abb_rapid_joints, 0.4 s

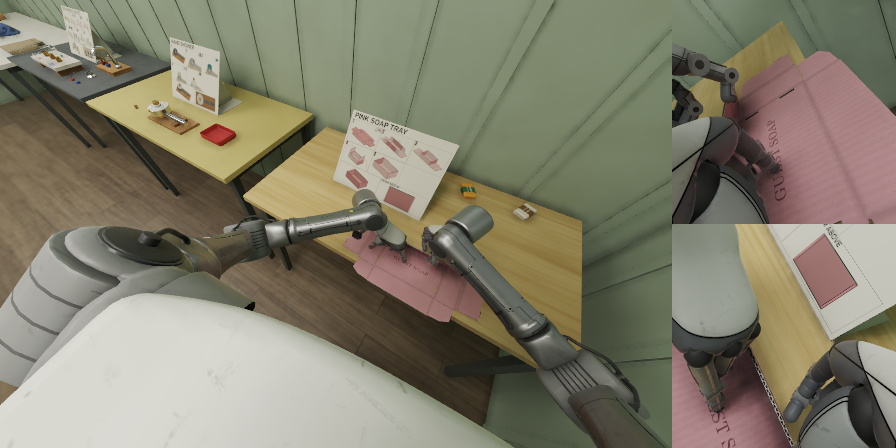R joints 33 25 -50 103 31 -86 36, 563 -74 866, -28 -14 -95, 85 42 -31, 18, tips 16 27 122, 17 75 124, 7 47 80, -11 43 72. L joints 29 27 -47 98 60 -65 -36, 539 43 813, 1 -1 -100, -7 100 -1, 77, tips 8 13 132, 17 -111 134, 7 -47 81, -11 -44 71. Torso joints 834. Base. Camera 117 35 1523, 52 27 -81, 46 -89 0
T_ROB_R: MoveAbsJ [33.2,25.1,-50.3,103.5,30.9,-86.1,35.6], vmax, fine, tool0;
T_ROB_R: g_MoveTo 18.2;
T_ROB_R: Set_thumb [15.7,26.7,122.5];
T_ROB_R: Set_index [17.1,75.3,124.0];
T_ROB_R: Set_middle [6.7,47.1,80.3];
T_ROB_R: Set_ring [-11.0,43.5,71.7];
T_ROB_L: MoveAbsJ [28.8,27.0,-46.7,98.1,60.4,-64.6,-36.1], vmax, fine, tool0;
T_ROB_L: g_MoveTo 76.6;
T_ROB_L: Set_thumb [8.3,13.5,131.6];
T_ROB_L: Set_index [16.6,-111.5,134.5];
T_ROB_L: Set_middle [6.5,-47.2,80.5];
T_ROB_L: Set_ring [-10.8,-43.5,71.2];
Set_torso [833.7];
Set_base [0.0,0.0,0.0];

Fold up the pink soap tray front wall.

T_ROB_R: MoveAbsJ [18.8,27.7,-54.4,121.7,5.4,-82.2,45.8], vmax, fine, tool0;
T_ROB_R: g_MoveTo 17.7;
T_ROB_R: Set_thumb [15.6,26.8,122.5];
T_ROB_R: Set_index [17.4,74.8,123.6];
T_ROB_R: Set_middle [6.7,47.1,79.9];
T_ROB_R: Set_ring [-10.9,43.8,71.6];
T_ROB_L: MoveAbsJ [29.0,26.2,-47.6,96.0,58.8,-64.7,-35.4], vmax, fine, tool0;
T_ROB_L: g_MoveTo 61.6;
T_ROB_L: Set_thumb [9.3,6.3,133.7];
T_ROB_L: Set_index [14.9,-97.4,137.4];
T_ROB_L: Set_middle [6.4,-47.1,80.6];
T_ROB_L: Set_ring [-10.7,-43.7,71.4];
Set_torso [832.6];
Set_base [-0.1,0.0,0.0];
